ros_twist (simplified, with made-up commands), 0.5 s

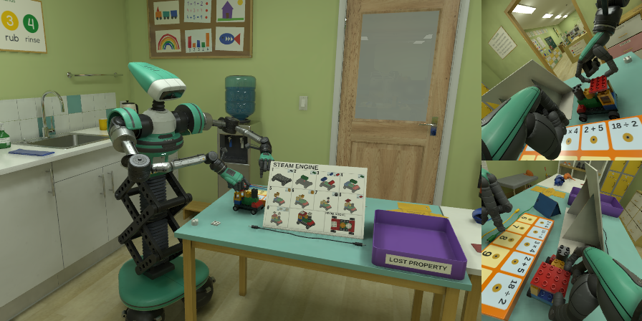R 496 136 103, -10 41 -91, 97 25 1, 27, tips 16 19 107, 17 76 108, 6 45 63, -11 43 56, -22 41 51. L 502 303 141, 20 -36 -91, -63 67 -40, 0, tips 21 -44 80, 17 -47 124, 6 -44 75, -10 -40 66, -22 -38 60. Base. Camera 1620 -1143 655, -64 73 -23, 75 66 1

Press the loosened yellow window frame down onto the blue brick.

right_twist: {linear: {x: 0.000, y: 0.000, z: -0.008}, angular: {x: 0.00, y: 0.00, z: -0.01}}
right_gripper: {position: 0.011}
right_thumb: {thumb_x: 0.000, thumb_y: 0.000, thumb_z: 0.000}
right_index: {index_x: 0.000, index_y: 0.000, index_z: 0.000}
right_middle: {middle_x: 0.000, middle_y: 0.000, middle_z: 0.000}
right_ring: {ring_x: 0.000, ring_y: 0.000, ring_z: 0.000}
right_little: {little_x: 0.000, little_y: 0.000, little_z: 0.000}
left_twist: {linear: {x: 0.000, y: 0.000, z: -0.001}, angular: {x: 0.00, y: 0.00, z: 0.00}}
left_gripper: {position: 0.000}
left_thumb: {thumb_x: 0.000, thumb_y: 0.000, thumb_z: 0.000}
left_index: {index_x: 0.000, index_y: 0.000, index_z: 0.000}
left_middle: {middle_x: 0.000, middle_y: 0.000, middle_z: 0.000}
left_ring: {ring_x: 0.000, ring_y: 0.000, ring_z: 0.000}
left_little: {little_x: 0.000, little_y: 0.000, little_z: 0.000}
cmd_vel: {linear: {x: 0.000, y: 0.000}, angular: {z: 0.000}}
